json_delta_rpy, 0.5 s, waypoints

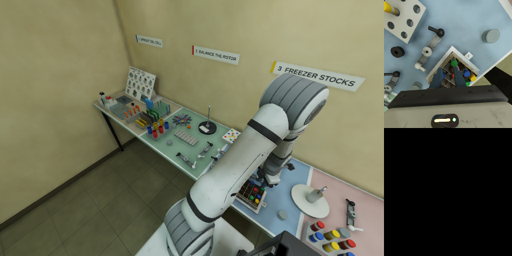R -64 -423 873, 0 0 -100, -72 69 0, 27. Base. Camera -23 86 1580, 48 -57 -67, -76 -64 0

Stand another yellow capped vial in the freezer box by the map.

{"arm": {"position": {"x": -13.8, "y": -177.9, "z": -3.4}, "rotation": {"roll": -0.2, "pitch": -0.1, "yaw": 0.0}}, "base": {"forward": 0.1, "left": 0.0, "turn_left": 0.0}}
